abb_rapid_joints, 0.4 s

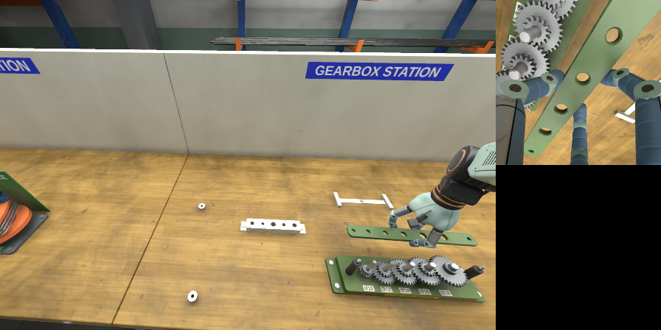R joints 32 12 108 6 52 -35, 367 -226 135, 0 0 -100, 100 -1 0, 46, tips 0 -26 149, 27 19 148, -28 19 148. Torso joints 250. Base. Camera 58 215 646, 75 4 -66, 6 -100 0
MoveAbsJ [31.6,12.2,108.5,6.4,51.7,-34.7], vmax, fine, tool0;
g_MoveTo 46.0;
Set_thumb [0.0,-26.2,148.6];
Set_index [27.2,19.4,147.8];
Set_middle [-27.6,18.7,147.9];
Set_torso [250.1];
Set_base [0.0,0.0,0.0];

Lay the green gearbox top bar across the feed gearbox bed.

MoveAbsJ [36.5,4.0,117.6,6.8,51.7,-40.5], vmax, fine, tool0;
g_MoveTo 31.0;
Set_thumb [0.0,5.4,132.1];
Set_index [15.6,-2.6,140.3];
Set_middle [-16.3,-3.8,140.2];
Set_base [-0.2,-0.1,0.0];
